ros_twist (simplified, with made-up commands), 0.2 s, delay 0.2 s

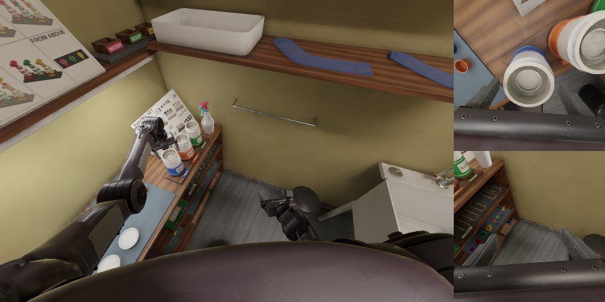R 362 -239 986, 78 0 -62, 0 -100 0, 104. L 658 249 982, 0 0 -100, 41 -91 0, 97. Base. Head -7 53. Camera 130 -10 1649, 60 -7 -80, -12 -99 0

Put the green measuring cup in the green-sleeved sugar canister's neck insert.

right_twist: {linear: {x: 0.000, y: -0.002, z: 0.000}, angular: {x: 0.00, y: 0.00, z: 0.00}}
right_gripper: {position: 0.104}
left_twist: {linear: {x: -0.029, y: 0.088, z: 0.103}, angular: {x: 0.00, y: 0.00, z: 0.16}}
left_gripper: {position: 0.094}
cmd_vel: {linear: {x: 0.000, y: 0.000}, angular: {z: 0.00}}
head: {pan: 0.00, tilt: 0.00}
